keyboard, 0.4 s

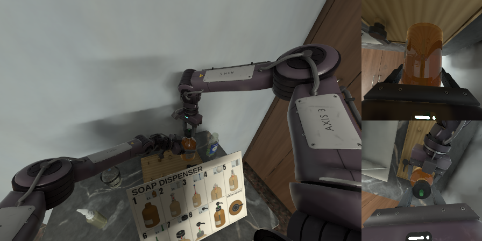R 43 441 461, -1 100 0, -71 -1 70, 46. L 49 550 463, 82 47 32, -37 0 93, 89. Base. Camera 651, 0 62 78, 100 0 0

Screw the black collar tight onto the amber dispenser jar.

R> a1 f18 x6 L> x10
